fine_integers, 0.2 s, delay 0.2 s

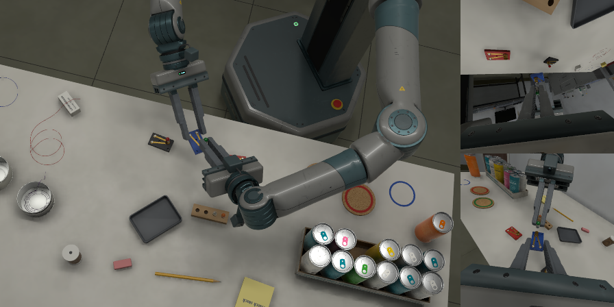R 621 396 96, 1 80 -60, 99 9 13, 34. L 608 450 125, 7 -85 -53, 99 0 15, 10. Camera 856 904 1305, -23 -32 -92, -92 37 10
62092,39634,9595,-15529,-18208,-9126,3371,60798,45018,12528,16377,15060,-7558,1007

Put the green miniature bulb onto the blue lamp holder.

62066,39652,9616,-15532,-18206,-9111,20,60860,44878,12054,16011,14908,-7843,791
